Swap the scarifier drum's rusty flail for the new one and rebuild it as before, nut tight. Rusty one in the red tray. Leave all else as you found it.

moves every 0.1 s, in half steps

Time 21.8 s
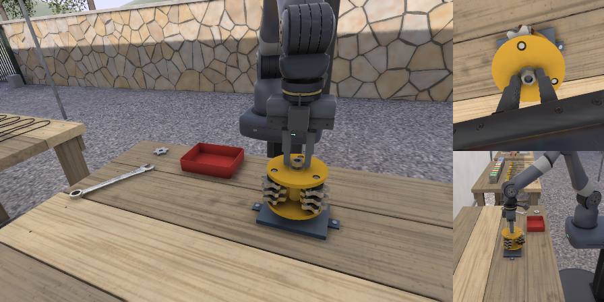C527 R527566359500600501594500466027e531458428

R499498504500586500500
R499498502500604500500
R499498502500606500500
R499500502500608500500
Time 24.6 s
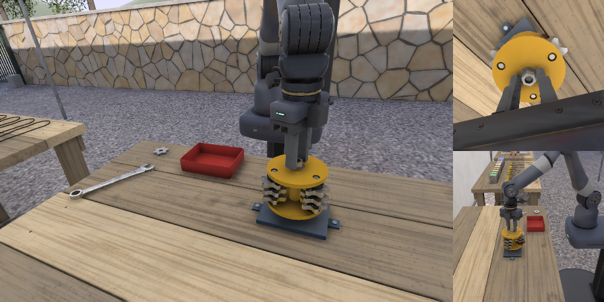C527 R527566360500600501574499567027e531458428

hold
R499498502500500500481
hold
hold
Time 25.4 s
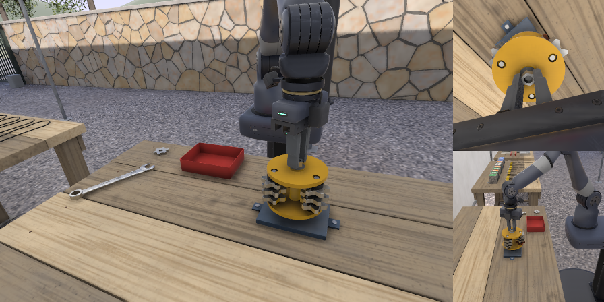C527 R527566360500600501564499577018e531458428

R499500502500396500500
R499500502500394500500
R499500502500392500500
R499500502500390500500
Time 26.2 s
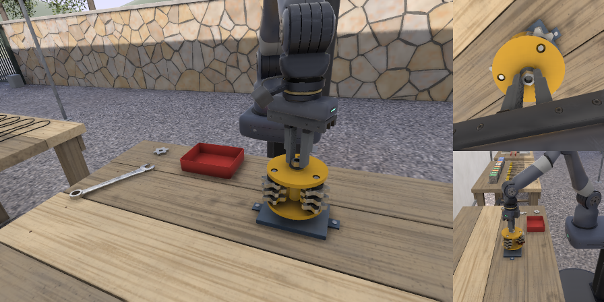C527 R527566359500600500422500562018e531458428

R499500504500392500500
R498500503500392500500
R498500503500392500500
R498500503500392500500
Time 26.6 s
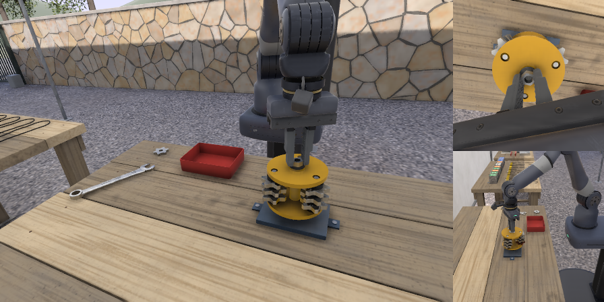C527 R527566359500600500401500486018e531458428

R498500503500392500500
R498500503500392500500
R498500503500392500500
R498500503500394500500
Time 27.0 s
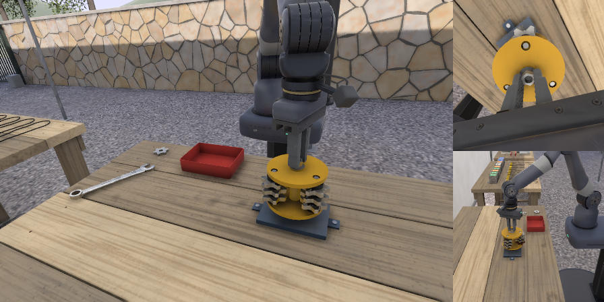C527 R527565359500600500441501420018e531458428

R498500503500390500500
R498500503500390500500
R498500503500392500500
R498500503500392500500
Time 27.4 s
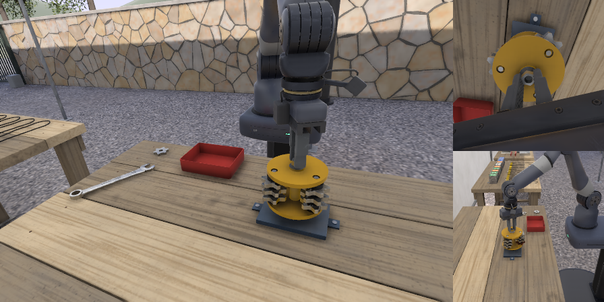C527 R527565360500600501517501401018e531458428

R498500503500390500500
R499500502500390500500
R499500502500392500500
R499500502500400500500
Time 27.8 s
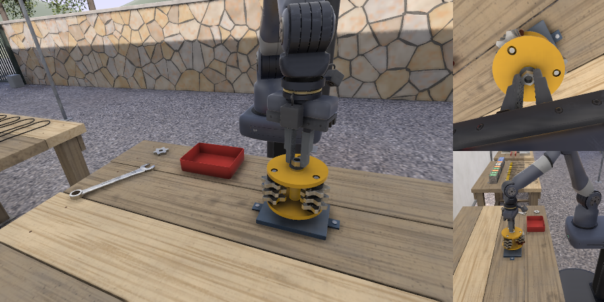C527 R527565360500600501583500445018e531458428

R499500502500438500500
hold
hold
R499500502500500500500
hold
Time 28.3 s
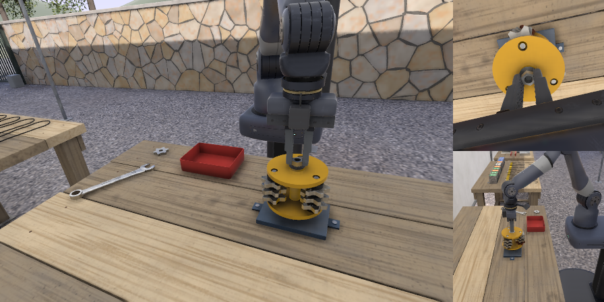C527 R527565360500600501595500470018e531458428

R499500502500500500510
R499500502500502500509
hold
R499498502500504500500
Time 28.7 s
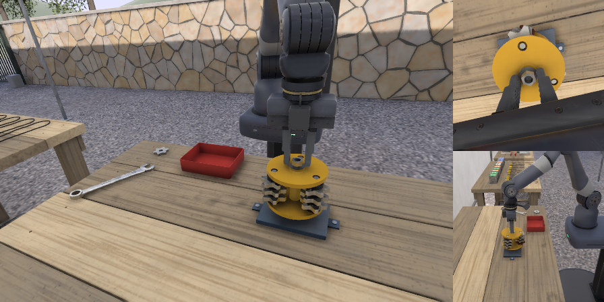C527 R527566360500600501595500469027e531458428

R499498502498510499500
R499498502498544499500
R499498502500580500500
R499498502500598500500
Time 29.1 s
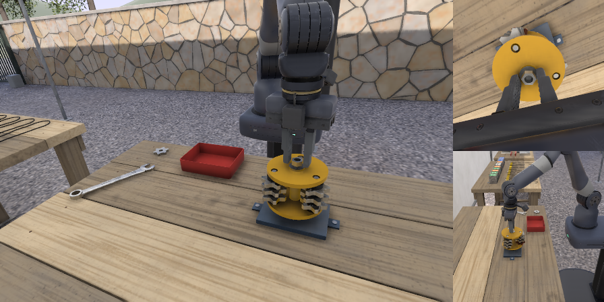C527 R527565360500600501580500440027e531458428

R500498503500600500500
R500498503500602500500
R499500502500600500500
R499500502500604500500
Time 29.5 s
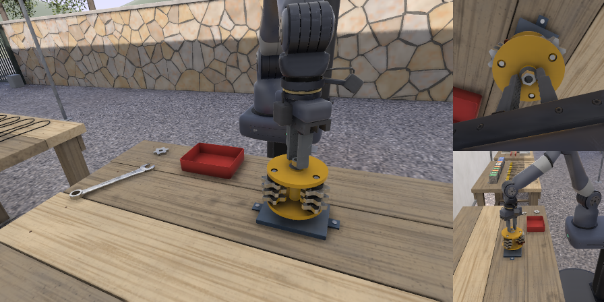C527 R527565360500600500518500402027e531458428

R499498502500602500500
R499498502500602500500
R499498502500600500500
R500500503500602500500
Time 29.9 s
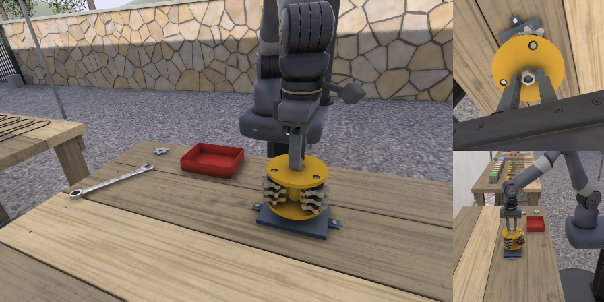C527 R527565359500600500445500416027e531458428

R500498503500600500500
R499498502500602500500
R499498502500602500500
R499500502500602500500
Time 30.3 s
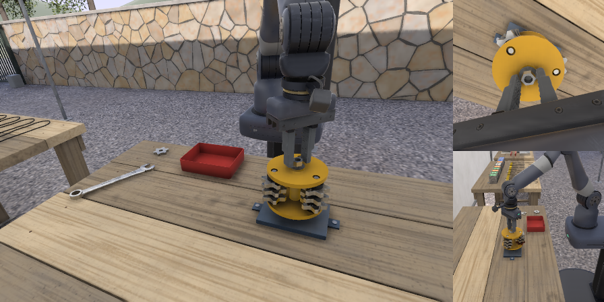C527 R527565360500600501403500477027e531458428

R499500502500602500500
R499498502500602500500
R499498504500602500500
R499498504500602500500
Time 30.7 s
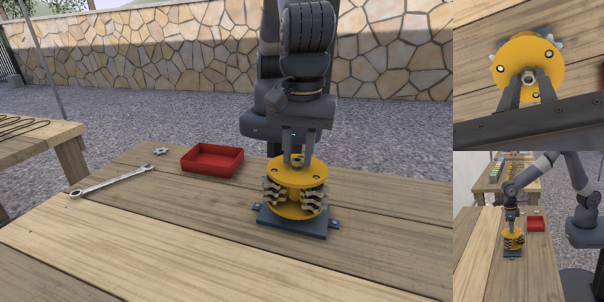C527 R527565360500600501413499550027e531458428

R499498502500600500500
R499498502498602499500
R499500502498596499500
R500500503500558500500
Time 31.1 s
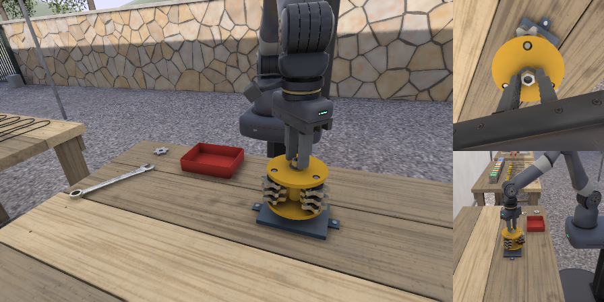C527 R527565360500600501470500595027e531458428

R499498502500520500500
R499498502
hold
R500498503500500500481
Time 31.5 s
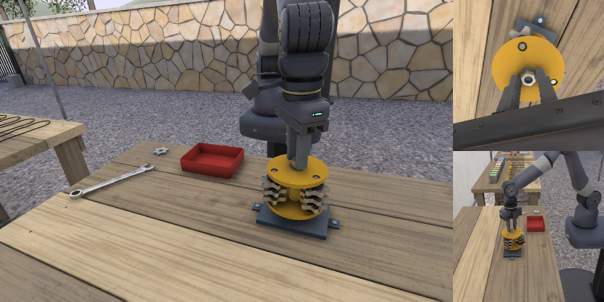C527 R527565360500600501479499598027e531458428

hold
hold
hold
R499500502500492500500
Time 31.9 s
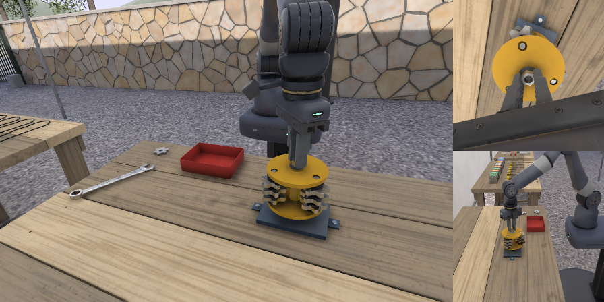C527 R527565360500600501479499598018e531458428

R499500502500458500500
R499498502500420500500
R499498502500404500500
R499498502500398500500
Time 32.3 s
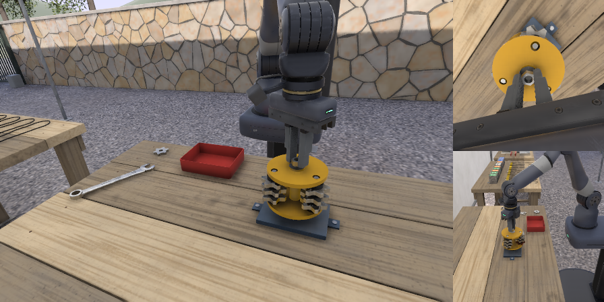C527 R527565359500600501435500576018e531458428

R499498502500400500500
R499498502500400500500
R498498503500398500500
R498496503500400500500
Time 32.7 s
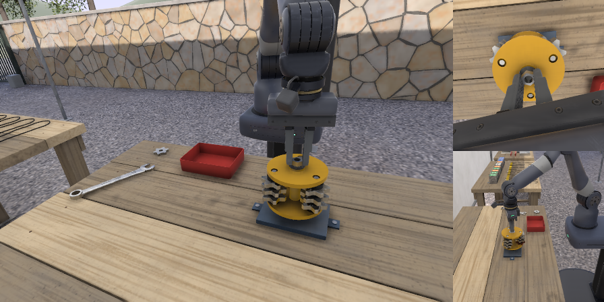C527 R527565359500600501401500511018e531458428

R498496503500400500500
R498496503500400500500
R498496503500398500500
R498496503500398500500
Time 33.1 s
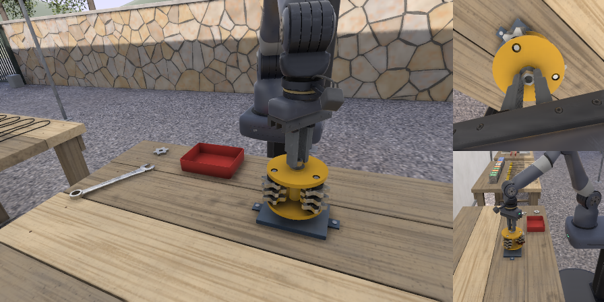C527 R527565359500600501419500441018e531458428

R498496503500398500500
R498496503500400500500
R498494503500398500500
R498494503500398500500
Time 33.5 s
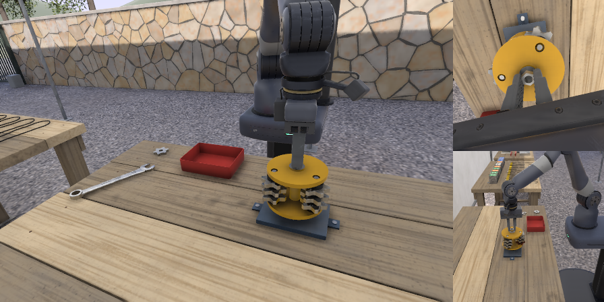C527 R527565360500600501481501402018e531458429

R498494503500398500500
R498494503500404500500
R499496502500442500500
R499498502500480500500
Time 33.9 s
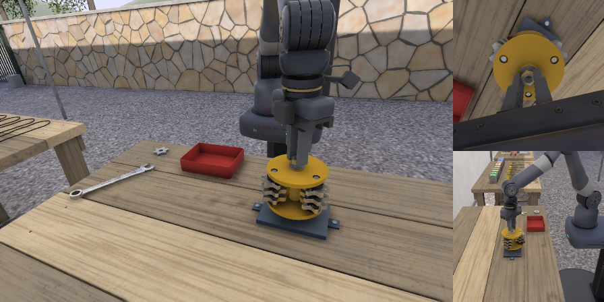C527 R527565360500600501543501410018e531458429

hold
hold
R503482502500506500500
R512466504500514500500
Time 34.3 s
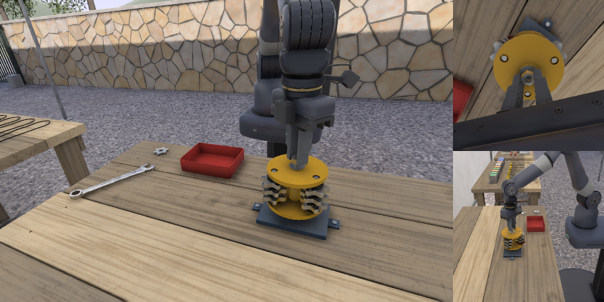C527 R527563360500600501542501409018e532457429

R532466507500524500500
R557480511500534500500
R587498515500546500500
R605514518498554499500
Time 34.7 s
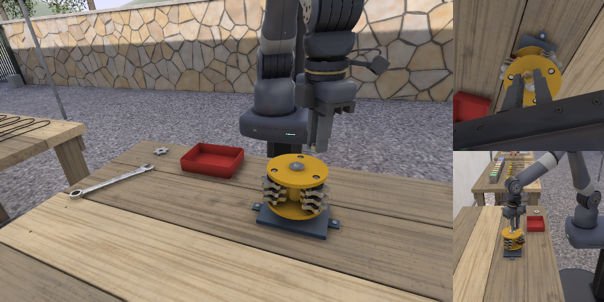C527 R539559362499600501519501402018e536455433

R608524518498556499500
R602530519501556498500
R595542515501554498500
R579556513498552499500
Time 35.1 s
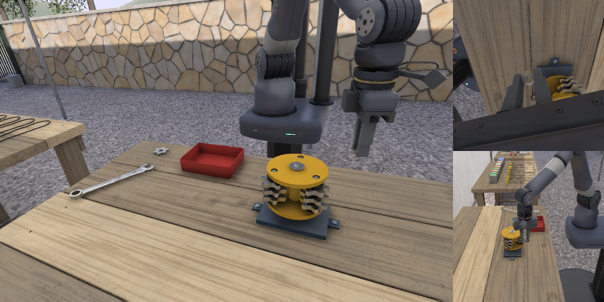C527 R561566365499600501478501402018e546457431

R563574511498554499500
R551590509500556497500
R532594507501552498500
R519592505500550500500
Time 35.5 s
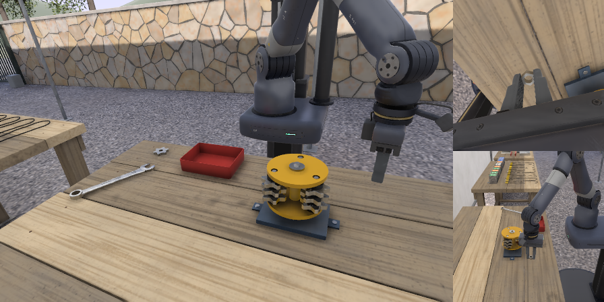C527 R572585367500600501442501419018e554465422

R509574502498538499500
R503554502498524499500
R499532502
R499516502500504500500
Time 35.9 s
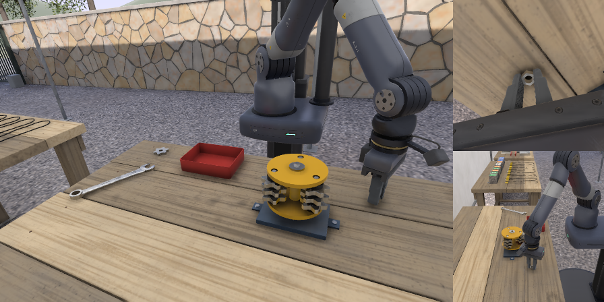C527 R574597367500600501427500432018e556472416

hold
R499500502500500500514
hold
hold
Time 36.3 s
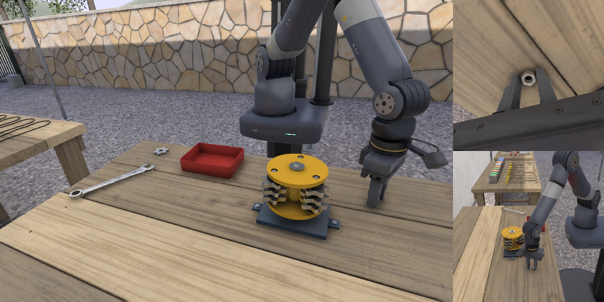C527 R574598367500600501426500432030e557472415

hold
hold
hold
R498482503502500504500
R495466504505502509494
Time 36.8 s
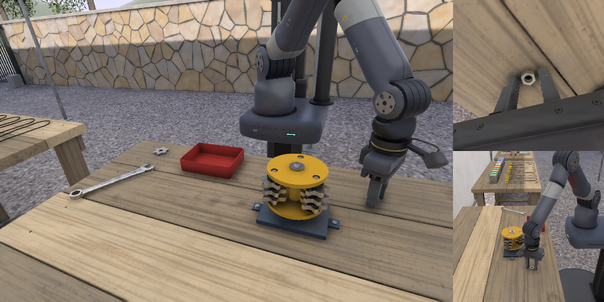C527 R574597367499600502426500432032e557472416

R489460504514506528500
R478460506520510546500
R470460502516514558500
R462462501509514563500
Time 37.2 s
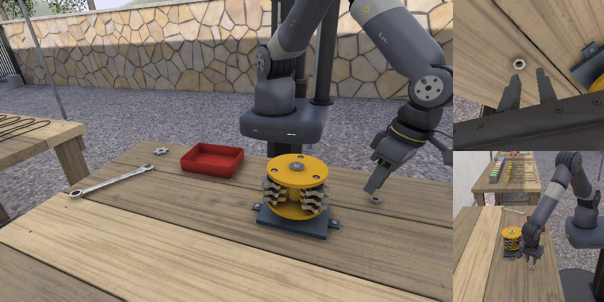C527 R570589368470595513424485437026e562474415

R460464499501514564500
R460468496494514563500
R461470495485510565500
R462470493479508562500
